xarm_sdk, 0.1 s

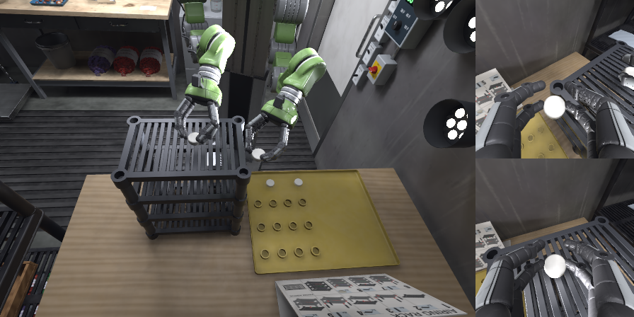R 704 82 471, 81 4 -59, 5 -100 0, 28, tips 18 -22 146, 18 22 147, -18 24 147, -18 -24 147. L 686 257 460, 77 -24 -59, -29 -96 1, 28, tips 18 22 146, 18 -22 146, -18 -24 147, -18 24 147. Base. Camera 1095 300 947, -60 -14 -79, -31 95 7
right.set_servo_cartesian([703.6, 82.0, 471.2, 179.9, -53.9, 2.8])
right.set_gripper_position(187)
right.move_thumb(18.4, -22.1, 146.5)
right.move_index(18.4, 21.7, 146.6)
right.move_middle(-18.4, 23.6, 146.7)
right.move_ring(-18.4, -23.6, 147.1)
left.set_servo_cartesian([686.0, 257.2, 460.1, 179.3, -53.9, -16.2])
left.set_gripper_position(191)
left.move_thumb(18.3, 22.1, 146.1)
left.move_index(18.4, -22.2, 146.2)
left.move_middle(-18.4, -23.7, 146.9)
left.move_ring(-18.4, 23.6, 146.7)
base.move(0.0, 0.0, 0.0)

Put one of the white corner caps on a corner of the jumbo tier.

right.set_servo_cartesian([744.7, 43.6, 471.3, 180.2, -54.0, -1.4])
right.set_gripper_position(189)
right.move_thumb(18.4, -22.2, 146.5)
right.move_index(18.4, 22.0, 146.7)
right.move_middle(-18.4, 9.5, 142.7)
right.move_ring(-18.4, -10.1, 143.4)
left.set_servo_cartesian([718.9, 241.2, 467.2, 179.4, -53.9, -15.4])
left.set_gripper_position(195)
left.move_thumb(18.3, 22.5, 146.4)
left.move_index(18.4, -22.0, 146.4)
left.move_middle(-18.4, -9.7, 142.9)
left.move_ring(-18.4, 10.1, 142.7)
base.move(0.0, -0.1, 0.0)
